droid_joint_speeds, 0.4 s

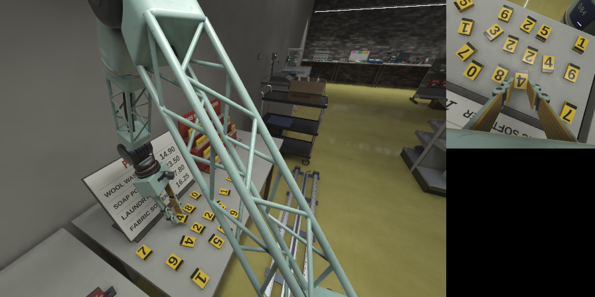R joints -22 36 117 -14 43 159, 595 173 45, -18 -25 -95, -82 58 0, 38. Torso joints 38. Base. Head -23 32. Camera 63 175 689, 78 -33 -53, -39 -92 0

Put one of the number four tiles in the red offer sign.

[0.33, -0.27, 0.05, 0.16, -0.18, -0.40, 0.80, 0.000, 0.000, 0.000, 0.000, 0.00, 0.00]
